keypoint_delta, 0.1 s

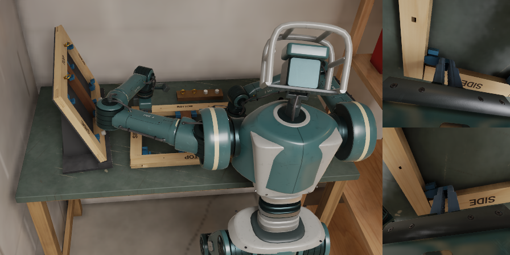R 199 1116 1166, 0 100 0, -11 0 99, 8. L -137 1117 1276, 0 100 0, 12 0 -99, 8. Base. Camera 1149, 3 67 74, 100 -4 0

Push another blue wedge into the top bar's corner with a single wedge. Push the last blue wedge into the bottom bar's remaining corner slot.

R501500495499500508501500492 L500500505499500508501500492 B500500500
